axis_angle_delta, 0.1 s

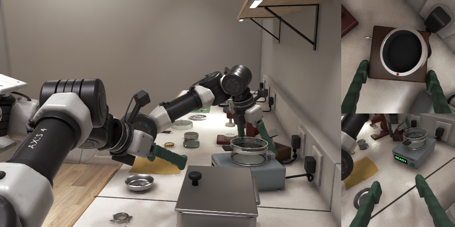R 573 253 130, 41 75 -52, 88 -48 0, 75. L 812 592 43, 29 22 -93, 62 -78 0, 122. Camera 716 -479 410, -17 96 -23, 99 17 -2

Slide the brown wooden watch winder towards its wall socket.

right position: 0.0 -0.1 0.0
left position: 0.2 -0.8 -0.1; rotation: 0.00 0.00 -1.00 4.0; gripper: 11.0
